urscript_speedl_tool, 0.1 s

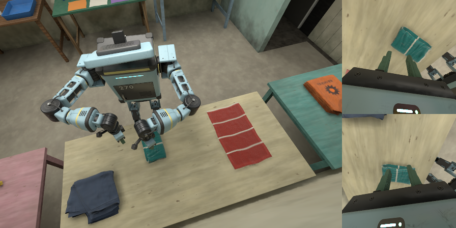R -345 936 373, 1 100 -6, -61 5 79, 43. L -164 934 333, 3 100 -5, -61 5 79, 41. Base. Camera 2000, -3 86 50, 100 4 0

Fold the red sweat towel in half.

speedl(in_tool([0.061, -0.055, -0.071, -0.05, -0.06, 0.70]), a=5) # right
rq_move(156) # right
speedl(in_tool([-0.048, -0.017, -0.074, -0.02, -0.02, 0.71]), a=5) # left
rq_move(161) # left
set_base([0.000, 0.000, 0.00])
